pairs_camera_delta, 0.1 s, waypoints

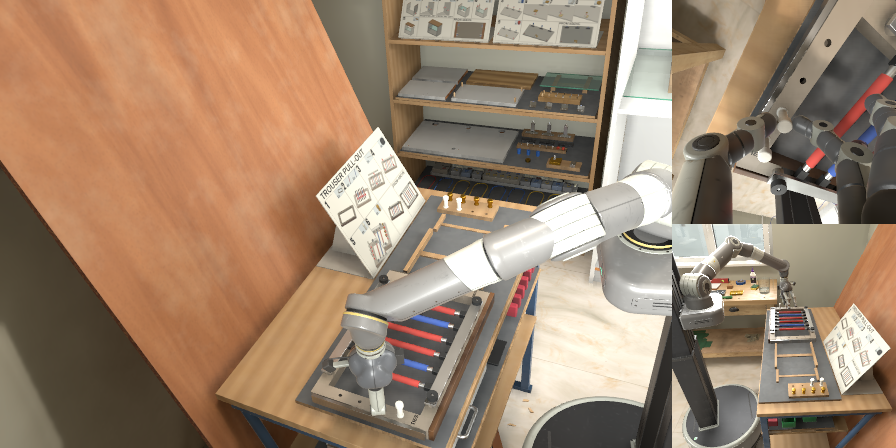R 91 379 1385, 12 74 66, -4 -66 75, 17, tips 0 -21 175, 30 96 176, 0 19 177, -30 95 176. Base. Camera 2060, -12 -81 -58

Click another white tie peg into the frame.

position x=+0 y=+0 z=+0 rotation rx=+0.0 ry=+0.1 rz=-0.2 grip=+7 thumb thumb_x=+0 thumb_y=-5 thumb_z=+0 index index_x=+0 index_y=+8 index_z=-4 middle middle_x=+0 middle_y=+4 middle_z=+0 ring ring_x=+0 ring_y=+9 ring_z=-4
